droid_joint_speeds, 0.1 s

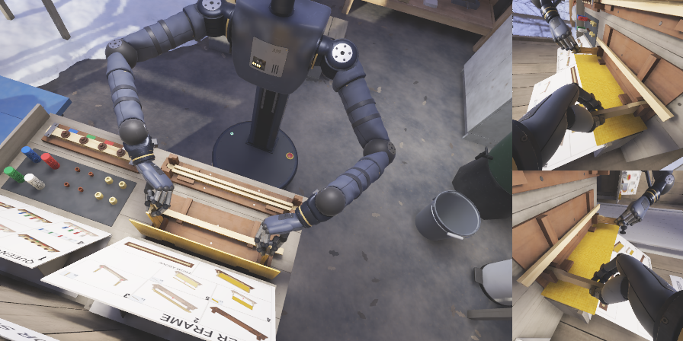R joints 80 40 -81 83 89 -30 -74, 718 -111 133, 82 5 -58, -6 100 0, 5, tips 16 36 125, 22 57 126, 4 56 125, -10 40 66, -22 39 60. L joints 63 45 -48 84 83 -54 -76, 697 230 132, 70 5 -71, -7 100 0, 5, tips 15 -39 125, 21 -58 126, 3 -58 126, -10 -40 63, -22 -39 57. Torso joints 639. Base. Camera 906 187 938, -47 -9 -88, -36 93 10

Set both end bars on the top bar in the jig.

[0.00, 0.00, 0.00, 0.00, 0.00, 0.00, 0.00, 1.00, 0.003, 0.030, -0.015, 0.000, 0.000, 0.000, 0.000, 0.000, 0.000, 0.000, 0.000, 0.000, 0.000, 0.000, 0.000, 0.00, 0.00, 0.00, 0.00, 0.00, 0.00, 0.00, 1.00, 0.000, 0.000, 0.000, 0.000, 0.000, 0.000, 0.000, 0.000, 0.000, 0.000, 0.000, 0.000, 0.000, 0.000, 0.000, 0.000, 0.000, 0.000, 0.00]
